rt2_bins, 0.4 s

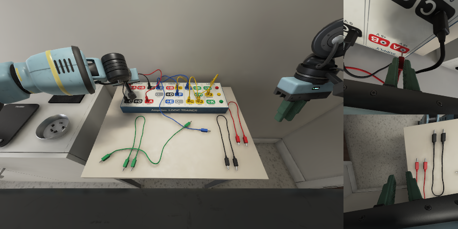R 415 -350 957, -29 -3 -96, -9 100 0, 22. L 667 207 885, 63 16 -76, -25 97 0, 11. Base. Head 0 54. Camera 200 0 1264, 59 0 -81, 0 -100 0

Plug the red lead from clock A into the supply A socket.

0 128 128 128 128 128 128 205 128 129 125 128 128 128 255 128 128 128 128 128
